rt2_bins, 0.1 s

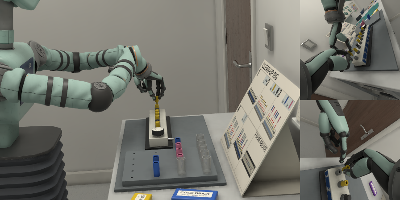R 540 148 105, 5 5 -100, 77 63 7, 6, tips 13 30 104, 21 49 105, 5 48 105. L 498 218 94, 17 -20 -97, -62 74 -26, 0, tips 28 -65 80, 24 -92 102, 5 -34 53. Base. Camera 549 -1659 576, -2 97 -26, 100 0 -7

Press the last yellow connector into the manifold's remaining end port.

0 128 128 127 128 128 128 255 128 128 128 128 128 128 128 128 128 128 128 128 128 128 128 255 128 128 128 128 128 128 128 128 128 128 128 128
